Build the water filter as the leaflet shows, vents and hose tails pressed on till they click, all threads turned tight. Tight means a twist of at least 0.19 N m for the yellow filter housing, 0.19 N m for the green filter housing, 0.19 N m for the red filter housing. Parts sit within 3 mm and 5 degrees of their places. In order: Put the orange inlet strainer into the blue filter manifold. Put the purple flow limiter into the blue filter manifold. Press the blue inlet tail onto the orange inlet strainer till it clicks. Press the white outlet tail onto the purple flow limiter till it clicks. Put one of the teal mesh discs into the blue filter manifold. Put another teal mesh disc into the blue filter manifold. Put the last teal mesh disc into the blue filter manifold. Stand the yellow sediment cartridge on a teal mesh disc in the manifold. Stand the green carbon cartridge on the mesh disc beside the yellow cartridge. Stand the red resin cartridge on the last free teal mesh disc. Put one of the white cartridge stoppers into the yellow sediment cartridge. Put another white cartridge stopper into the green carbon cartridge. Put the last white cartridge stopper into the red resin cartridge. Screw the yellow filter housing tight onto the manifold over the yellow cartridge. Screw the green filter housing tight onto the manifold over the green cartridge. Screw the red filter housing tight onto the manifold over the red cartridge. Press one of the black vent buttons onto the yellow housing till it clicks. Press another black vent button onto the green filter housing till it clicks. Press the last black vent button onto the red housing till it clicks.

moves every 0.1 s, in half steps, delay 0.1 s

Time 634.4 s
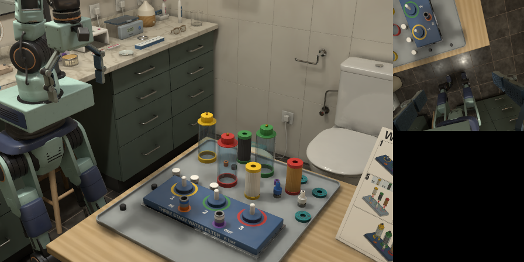C528 R423615525500600500439500421138e380528600

hold
B502502500
B508507500
B516514500
B524521500
B530526500
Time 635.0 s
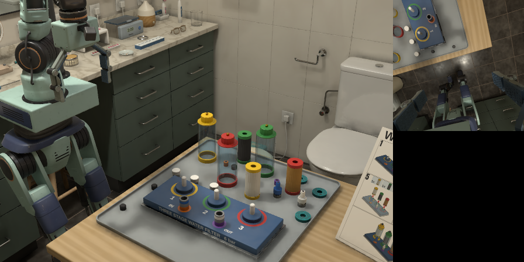C528 R430615526500600500439500421138e388527600

B535530500
B538532500
B539534500
B538533500
B536531500
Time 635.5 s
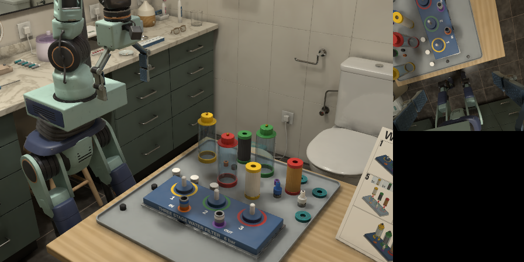C528 R455615527500600500439500421138e409527601

B532527499
B526523499
B519517500
B511510501
hold
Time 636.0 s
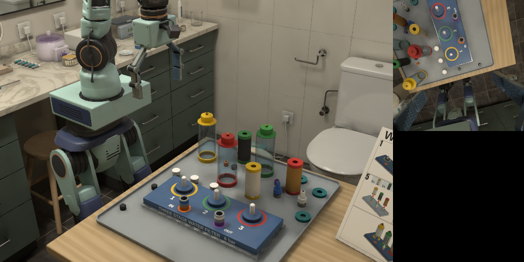C528 R474615528499600500439500421138e430528602

hold
R517504503500496500460 B500500500
R542510507500490503460
R565522513501486504460
R575534517501484504460
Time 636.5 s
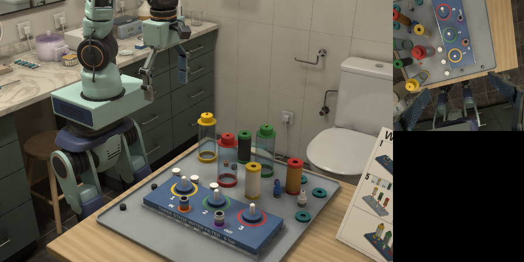C528 R480617529498600500443499418119e435528602

R577542526501480504460
R580546531501478504460
R578548541501478504460
R571550548501480504461
R565550557501480504500
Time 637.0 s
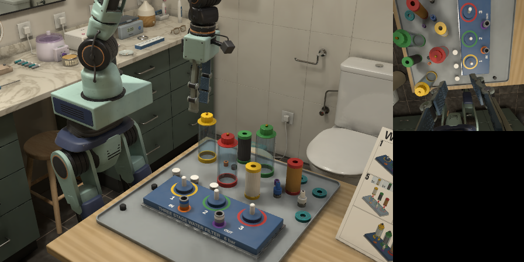C528 R503630539492600501461498408040e453534602

R559552562501478504500
R552552569504478504500
R545550570504480504500e532516522
R535558569503482503500e532516522
R527568560503486503500e531516518
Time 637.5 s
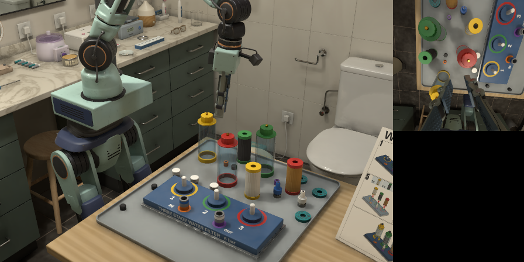C528 R515643555487599502478499402030e461537605

R517582544504490502500e537520509
R509592530503492500500
R505596520
R504594513500498500500
R503586506
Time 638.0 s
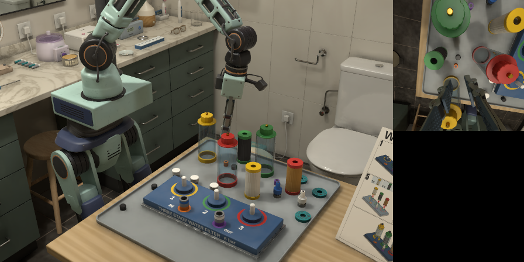C528 R519666565486599502486500401030e472544608

R500574503
R500554503
R500536500
R500520500
R500510500
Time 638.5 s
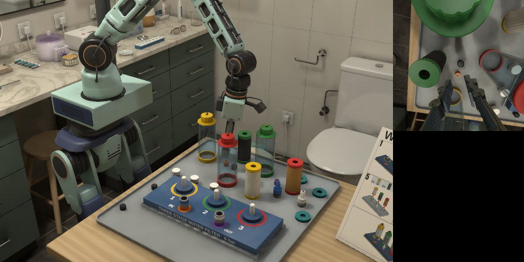C528 R519682566485599503486500401030e481551605

hold
R500500500
hold
R500500500500498500500
hold
hold
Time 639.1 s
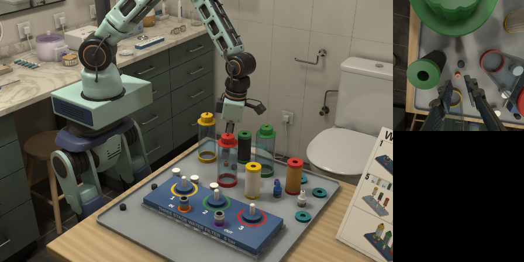C528 R519683566486599502487500401030e481552605

R500512500
R500524500
R500528500
R500524500
R500518500
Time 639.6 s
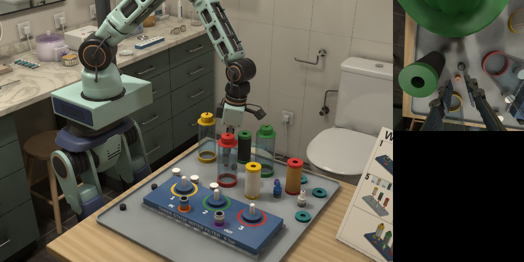C528 R519688566486599502487501401030e483554604

R500514500
R499510501
R500506500
hold
hold
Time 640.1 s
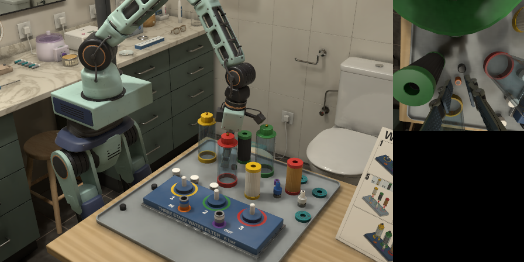C528 R519691566486599502487500401030e485556603

R500500500500500500482
hold
hold
hold
hold
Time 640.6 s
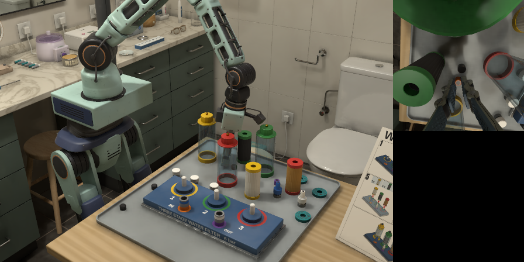C528 R519691566486599502487500401014e485556603

hold
R500478500e493490513
R500454500
R500430500
R497418497
R496406493
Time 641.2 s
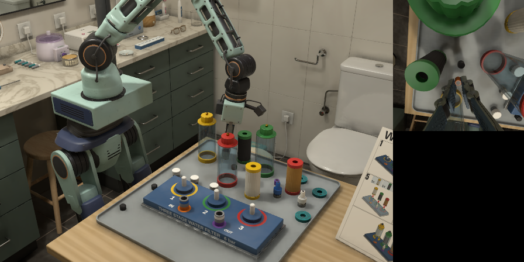C528 R519682566486599502487500401014e481551606

R493402487
R492402480
R488406473
R480414461
R474422447e469482491
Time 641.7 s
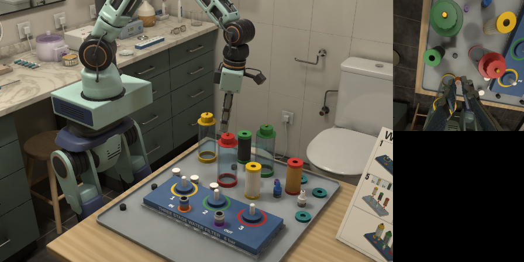C528 R517656562486599502487500401014e468541606

R466448430e483494483
R461472418e494500473
R455500413e505508465
R455520413e515514461
R459536414
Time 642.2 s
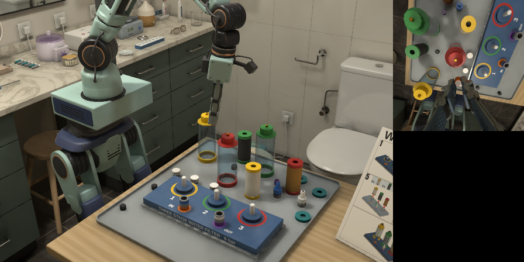C528 R508644543486599503487501401014e463539600

R462542417
R459546420
R459546420
R459548420
R462548423
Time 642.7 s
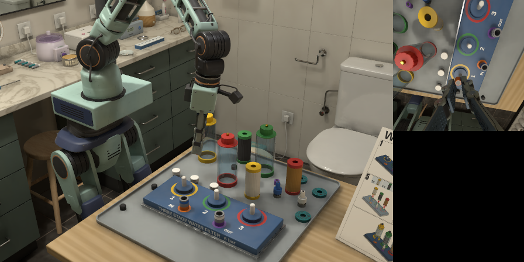C528 R496657518486599503487501401014e470548583

R466544433
R472540444
R480534461497500500500e512526472
R488526473
R496514487
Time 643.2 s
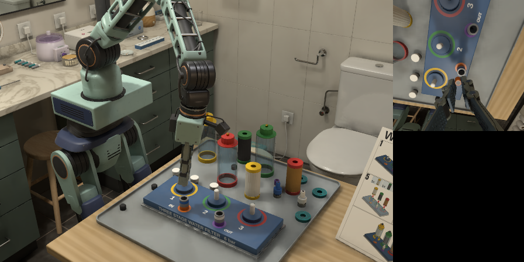C528 R488667504486599503487501401014e472554573

R497508494
R499502499
hold
hold
hold
hold
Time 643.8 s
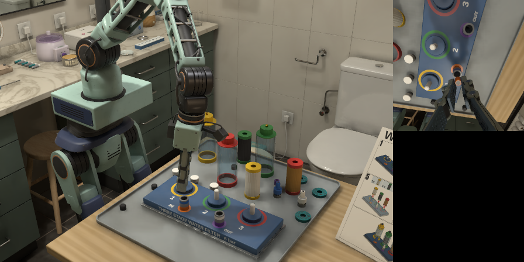C528 R488669502486599502487500401014e472556572

R501512501
R501524501
R501526501501500499500
R500520500
R500516500
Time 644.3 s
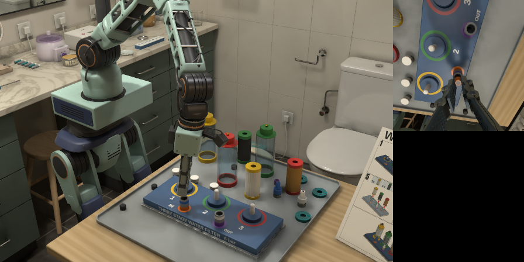C528 R488673502486599503487501401014e473557571

R500514500
R500512500
R500508500
R500506500
hold
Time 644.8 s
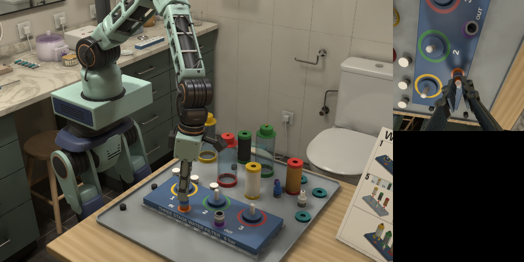C528 R488677502486599503487501401014e474559570

R500500500
hold
R500500500500500500513
R500500500
hold
hold
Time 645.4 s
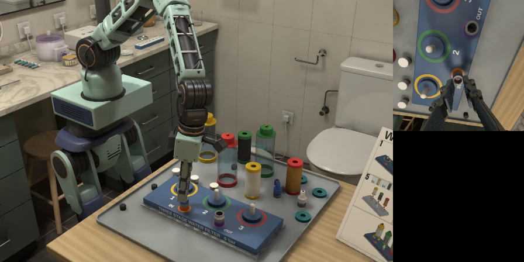C528 R488677502486599503487501401027e474559570

hold
hold
R501478501
R508456500499502499500
R541452502499504499500
